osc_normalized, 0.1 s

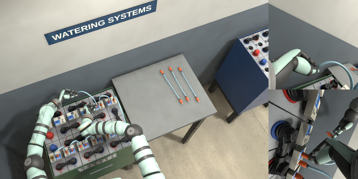R 653 -22 925, 47 -70 -53, 84 54 3, 0, tips 12 36 104, 14 46 106, 6 36 59. L 733 71 986, 4 -92 -38, -100 -4 -1, 0, tips 12 -30 106, 14 -46 106, 6 -38 53. Base. Camera 13 -87 2394, 43 -12 -90, -23 -97 2

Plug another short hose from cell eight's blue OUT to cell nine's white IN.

[-0.005, 0.014, 0.011, 0.000, 0.000, 0.000, 0.79, 0.001, -0.020, 0.001, -0.003, 0.019, 0.002, 0.000, 0.000, 0.000, 0.001, 0.000, -0.003, 0.000, 0.000, 0.000, 1.00, 0.000, 0.000, 0.000, 0.000, 0.000, 0.000, 0.000, 0.000, 0.000, 0.000, 0.000, 0.000]
